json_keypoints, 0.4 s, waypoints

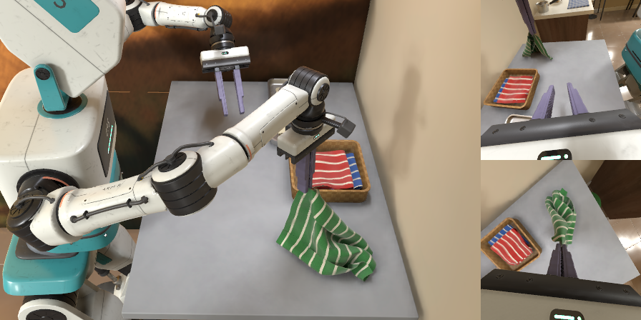R 574 -130 187, 6 -3 -100, -78 -63 -3, 3. L 444 174 175, 8 -76 -64, -100 -10 -2, 33. Base. Camera 357 -829 938, 8 72 -68, 99 -10 0
{"right": {"points": [566.7, -126.1, 306.9, 583.0, -122.5, 187.6, 565.4, -136.6, 186.9]}, "left": {"points": [433.6, 265.4, 252.2, 417.2, 171.6, 174.4, 470.1, 176.7, 175.3]}, "base": [0.0, 0.0, 0.000]}

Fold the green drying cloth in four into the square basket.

{"right": {"points": [541.3, -117.9, 363.5, 559.6, -115.7, 244.4, 542.1, -129.4, 243.6]}, "left": {"points": [422.7, 257.6, 248.1, 411.7, 160.5, 173.6, 464.2, 168.4, 174.5]}, "base": [-0.1, 0.0, 0.000]}
